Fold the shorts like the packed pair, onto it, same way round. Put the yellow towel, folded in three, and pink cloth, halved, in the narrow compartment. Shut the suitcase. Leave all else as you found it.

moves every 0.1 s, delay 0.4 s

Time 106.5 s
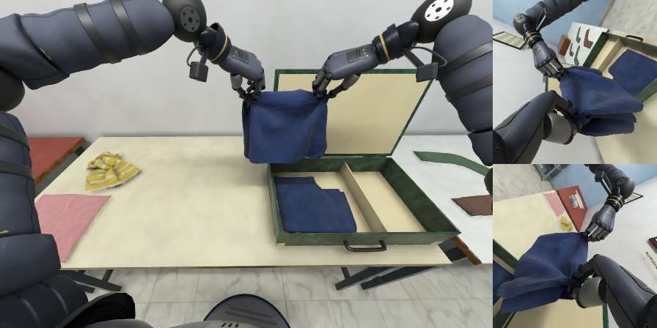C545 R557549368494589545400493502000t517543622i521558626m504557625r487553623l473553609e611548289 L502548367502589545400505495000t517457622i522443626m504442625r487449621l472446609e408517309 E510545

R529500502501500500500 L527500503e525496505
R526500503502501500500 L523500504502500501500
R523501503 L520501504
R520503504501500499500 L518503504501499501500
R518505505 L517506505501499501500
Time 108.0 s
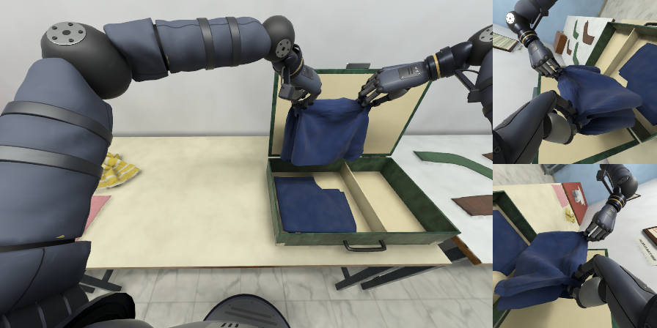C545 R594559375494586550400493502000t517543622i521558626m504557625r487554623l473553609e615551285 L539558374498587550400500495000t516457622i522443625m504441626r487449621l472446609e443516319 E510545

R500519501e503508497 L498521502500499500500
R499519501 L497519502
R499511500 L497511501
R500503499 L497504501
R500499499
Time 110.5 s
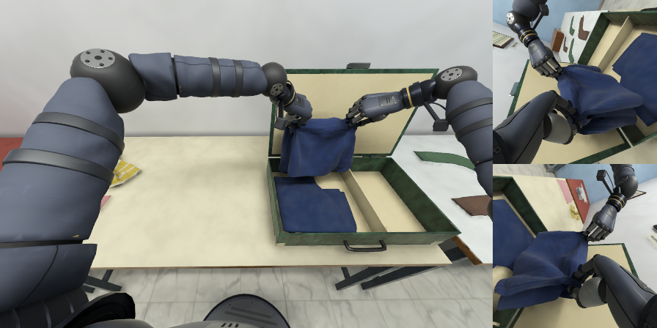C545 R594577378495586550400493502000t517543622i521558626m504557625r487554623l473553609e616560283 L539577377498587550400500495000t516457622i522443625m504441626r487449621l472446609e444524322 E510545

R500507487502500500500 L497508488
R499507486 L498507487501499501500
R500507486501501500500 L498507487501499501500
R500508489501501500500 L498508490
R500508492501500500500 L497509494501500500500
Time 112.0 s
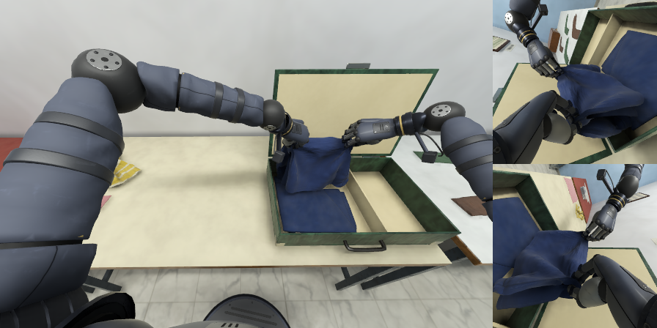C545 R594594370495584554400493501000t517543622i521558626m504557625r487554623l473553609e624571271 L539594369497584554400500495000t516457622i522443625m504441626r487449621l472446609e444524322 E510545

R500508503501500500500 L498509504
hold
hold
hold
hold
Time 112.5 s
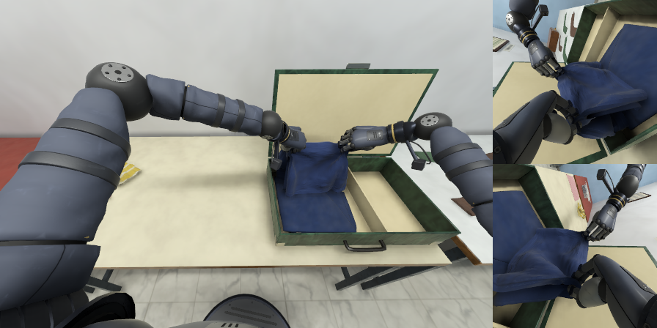C545 R594601372495583556400493502000t517543622i521558626m504557625r487553623l473553609e623575272 L539601371498583556400501495000t516457622i522443625m504441626r487449621l472446609e445529324 E510545

hold
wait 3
R499499493 L497500495
R499499487499500500500 L497500488499499501500
R500499483e510497486 L498500485
R500499483499500500500 L499500484499500500500
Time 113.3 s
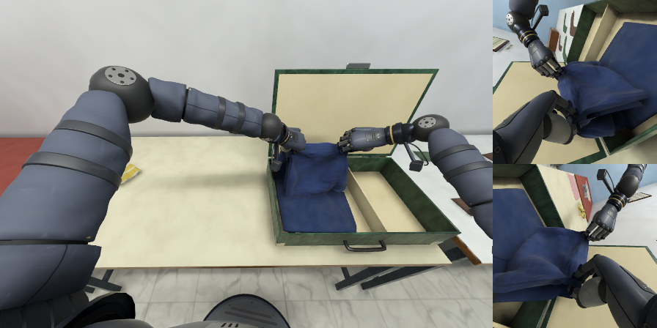C545 R594602373495583556400493501000t517543622i521558626m504557625r487553622l473553609e622575272 L539602371498583556400501495000t516457622i522443625m504441626r487449621l472446609e445530324 E510545

R500500483 L498500484498500500500
R500501483498500500500 L497501484e497497499
R500501482 L498501484e498497499
R500501481 L498502483499499500500
R500502481498500501500 L498502482497499501500
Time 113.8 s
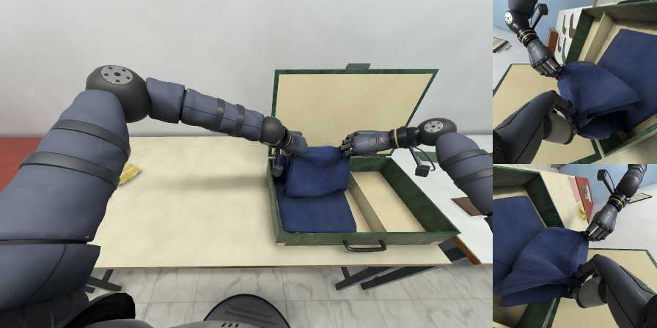C545 R594602367495583555400493501000t517543622i521558626m504557625r487553622l473553609e626575266 L539602365498583555400500495000t516457622i522443625m504441626r487449621l472446609e444530324 E510545

R499503481496500501500 L498504481496500501500
R500505480496500500500 L499506481497500501500
R500507480496500500500 L499508481497499501500
R500509479496500500500 L499510480496499502500
R500510479497500500500 L498511480496500502500
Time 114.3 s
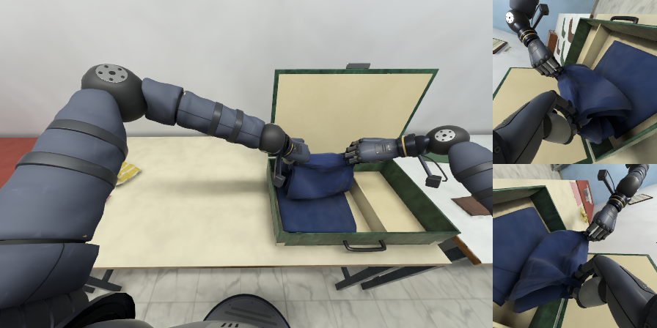C545 R594603357495585553400493501000t517543622i521559626m504557625r487553622l473553609e630575258 L539603356497585552400500495000t516457622i522443625m504441626r487449621l472446609e443529324 E510545

R500511479497500500500 L499512480496500501500e504503501
R499512480496500501500 L498513480496499501500
R500513480495500500500 L498514481496499502500
R500514480495500500500 L499514481496499502500
R500514481495500500500 L499515481495500502500
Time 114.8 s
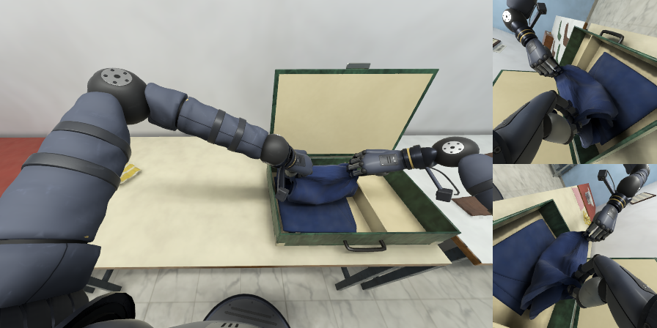C545 R594607346495588547400493502000t517543622i521559626m504557625r487553622l473553609e633574249 L539607345496588547400498495000t516457622i522443625m504441626r487449621l472446609e444531325 E510545

R501515481495500500500 L499516482495500502500
R501516481495500499500 L499517482495499502500
R501517482495500499500 L499518483495499502500
R501517483495500500500 L499518484495499502500
R501517485495499500500 L499518485495499502500
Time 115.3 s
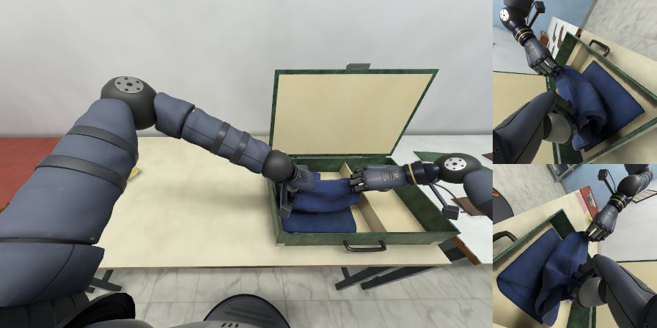C545 R595614336495591541400493502000t517543622i521559626m504557625r487553622l473553609e635573242 L540614335494591541400496495000t516457622i522443625m504441626r487449621l472446609e446535325 E510545

R501516486495499499500 L498517486495499502500e508507500
R501515487495500499500e501497496 L498516488496499503500e508506500
R501515487495500499500 L499516489496500503500e506510501
R502515488495500499500 L499516489495499503500e505510501
R501515490495500499500 L499515491495499503500
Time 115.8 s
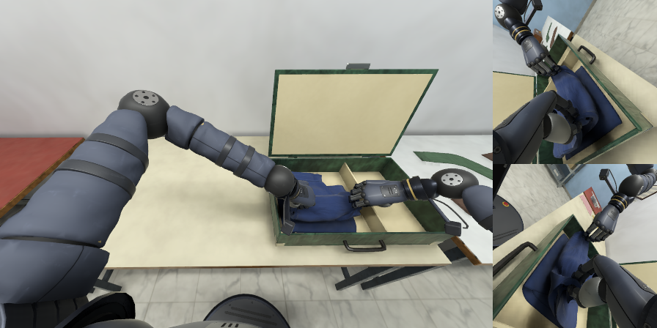C545 R595624326495595532400494502000t517543622i521559626m504557625r487553622l473553609e636573237 L540624325491595531400492495000t516457622i522443625m504441626r487449621l472446609e450541327 E510545

R501513492495500499500 L499513493495499502500e501514501
R501511493496500500500 L498512494496499502500e498517501
R501510494497500500500e500501500 L497512495497499501500e497517502
R501509495497501500500 L497510496e497513501
R501507497497501500500 L497509497498499500500
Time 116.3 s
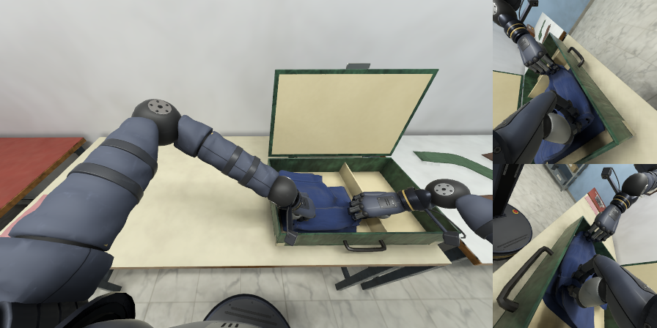C545 R596632320496597524400496501000t517544622i521559626m504557625r488553622l473553609e637573236 L540631319487596524401488495000t516457622i522443625m504441626r487449621l472446609e454546327 E510545

R501508497 L497509497497499501500
R501506498498500499500 L498507499497500501500
R501504498 L498505500
hold
hold
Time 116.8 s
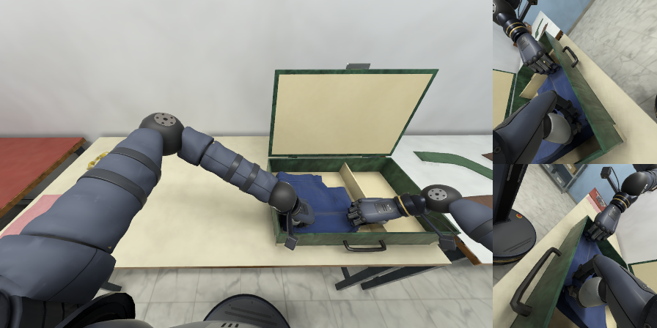C545 R596638317496598518400496502000t517544622i521559626m504558625r488553622l473553609e636574236 L541638316486597518401487495000t516457622i522443625m504441626r487449621l472446609e453553327 E510545

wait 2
Rt500516493i499486495m500493497l500501500 Lt502483493i498513495r500499500
Rt499506498i500492497m500497499r500503500l500504500 Lt500493497i499507497m500504498r500496500l500497500
R501500499499500499500t498494501i500498499m500501500r500507500l500506500 Lt499505501i499500499m500501499r500492500l500493500
R502500500t498489502i500502499m500503500r500508499l500507500 Lt499510502i500497500m500498500r500491500l500492500
R501500500500500499500t498486502i500504499m500505499r500508500l500507500 Lt499512502i500495500m500497500r500492500l501493500
R500500500500500499500m500504500r500504500l500506500 Lt500510501i500495500m500496500l500495500
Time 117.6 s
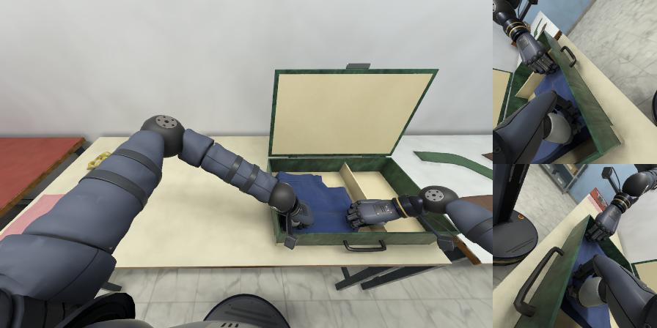C545 R596639316497599516400496502000t517544622i521559626m504558625r488553622l473553609e636574237 L541639315486598515401487495000t516457622i522443625m504441626r487449621l472446609e453554327 E510545

R500500499t500493500i500505500m500505500r500506500l500507500 Li500495500m500495499r500495500l500494500
R500500500500500499500t500496500 L499499499m500497500
R501499500t500496500i500505500m500505500r500506500l500506500 Lt500503500i500496500m500496500r500495500l500495500
Rt500496500m500504500r500504500 Lt500503500i500496500m500496500r500496500l500496500
R501499500500500499500t500495500i500505500m500505500r500505500l500505500 Lt500505500i500495500m500495500r500495500l500495500
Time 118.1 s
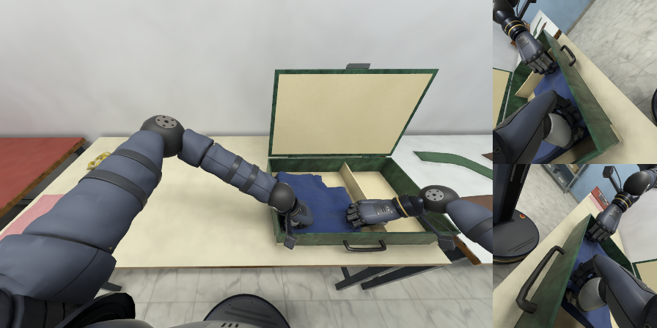C545 R597639316499599516400498502017t515531624i521562625m504563625r488562622l473563609e636574237 L540639315486598515401486495016t515469624i521438625m504438625r487438621l473437609e453554327 E510545

R501499500 L500499501
R501497500t500497500i500503500m500503500r500503500l500503500 L499496501499499499500t500503500i500497500m500497500r500497500l500497500
R502493500499500500500t500497500i500502500m500502500r500502500l500502500 L499492500t500503500i500497500m500498500r500498500l500498500
R502487500m500502500 L499487500499500499500
R503483501498500500500i500502500m500502500r500502500l500502500 L499483501499500499500t500502500i500498500m500498500r500498500l500498500
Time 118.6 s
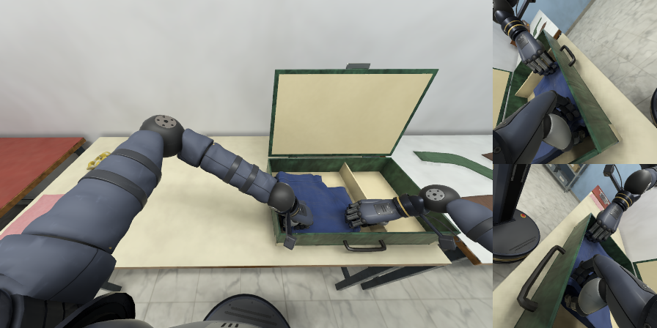C545 R598639316500599516400500502030t515525624i521569625m504569625r488570622l473572609e636574237 L540639315485598515401486495028t515474624i521432625m504431625r487431621l472429609e453554327 E510545

R503480501 L499480501499500499500
R502478501499500500500t501499500i500502500m500501500l500502500 L499478500499500499500t500502500i500498500m500498500r500498500l500498500
R502477500499500500500r500501500 L499478501499500499500e495483499
R501477501499501500500 L499478501499499499500
R500478501498505500500 L496478502499495498500
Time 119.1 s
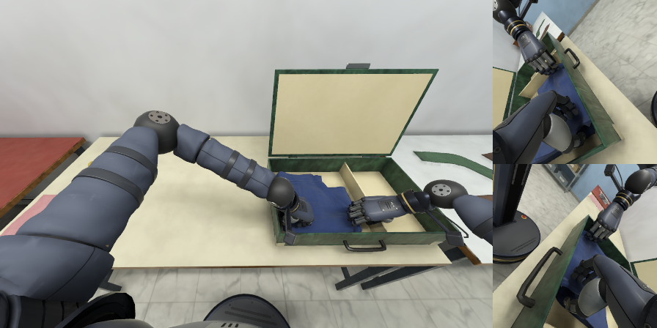C545 R599634316500599514400500502037t514521624i521573625m504573625r487573622l473575609e636572237 L540634315487598514401488495036t515479624i521428625m504428625r487427621l472426609e451551327 E510545

R499478501498509500500 L492478503499490498500
R497478500499512501500 L487477504499488498500
R497477500499512501500 L483475504499488499500
R497476500499512500500 L479475505499488499500
R496476501499512500500 L476475507499488498500e473483494
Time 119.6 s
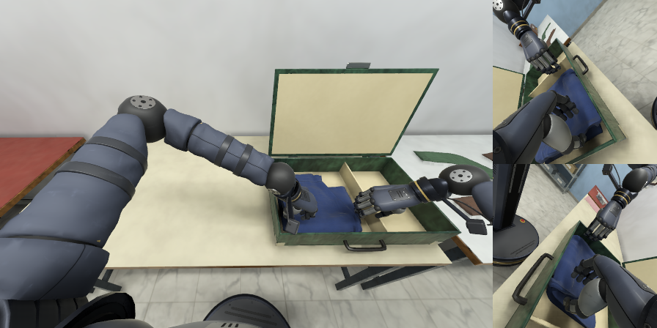C545 R600622317501599512400500505039t515520624i521574625m504574625r487575622l473577609e637569237 L539622316489599511401490492039t514480624i521426625m504426625r487426621l472424609e446543327 E510545

R495477501498512501500 L474477508499488498500
R495478501498512501500 L473479508499488499500
R495481500499511500500 L474482508498488499500
R496482501499511500500 L475484508499488499500
R496483501499512501500 L476487508499488499500
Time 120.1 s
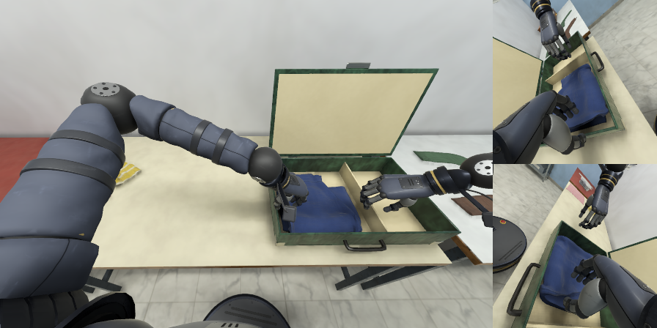C545 R599610317502600510403500525039t515520624i521574625m504574625r487575622l473577609e638564233 L530610318490599508404493472040t514480624i521426625m504426625r487426621l472424609e434536325 E510545

R496484501499512501500 L477489508500488499500
R495485500499512501500 L477490508500487499500e479492490
R495486500500512501500 L476491508500487499500
R495485501500512501500 L476491509500487499500
R495485501499512500500 L475491510500487499500
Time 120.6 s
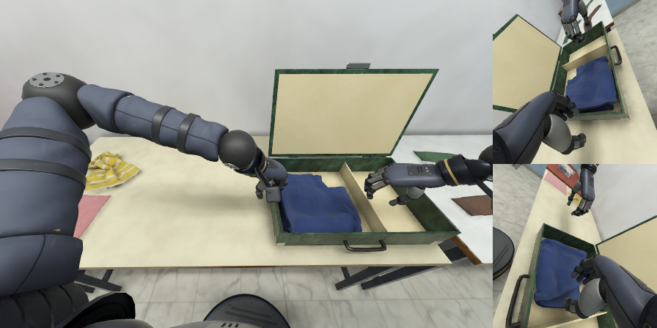C545 R596598317503600506412500548039t515520624i521574625m504574625r487575622l473577609e639561231 L515599323492600503414495448040t514480624i521426625m504426625r487426621l472424609e419532320 E510545

R494487501499512501500 L475491510500487499500
R494487501499512501500 L475492510500487499500
R494487500499512501500 L474493511500487499500
R494488500500512501500 L474493511500487499500
R494489501500511501500 L474493511500487499500e481499486
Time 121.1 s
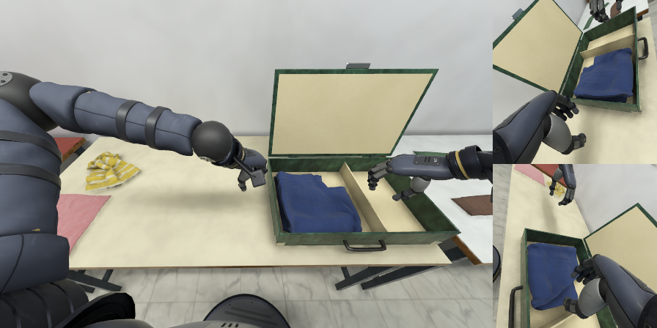C545 R594591318503600504424499565039t515520624i521574625m504574625r487575622l473577609e639559230 L503594327494600502428497431040t514480624i521426625m504426625r487426621l472424609e407530314 E510545

R494489501499511500500 L473494511500487499500e482499485
R493490501499512500500 L473495512500487499500e482503486
R493491501499512501500 L472496513500487499500e483504486
R493491501500512501500 L472497513500487499500
R492492500500512501500 L471497513500487499500
